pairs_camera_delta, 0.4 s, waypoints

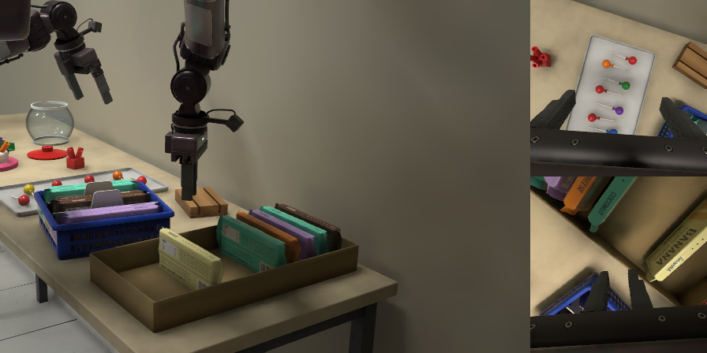R -147 29 1384, -5 96 29, -12 28 -95, 24. L -421 -196 1746, 25 83 49, 74 16 -65, 110. Base. Camera 564, 4 -96 -28

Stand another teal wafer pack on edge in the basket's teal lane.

R: position x=+97 y=+21 z=-48 rotation rx=-1.5 ry=+26.7 rz=+7.8 | L: position x=+0 y=+0 z=+1 | base forward=+0 left=+0 turn_left=+0.0
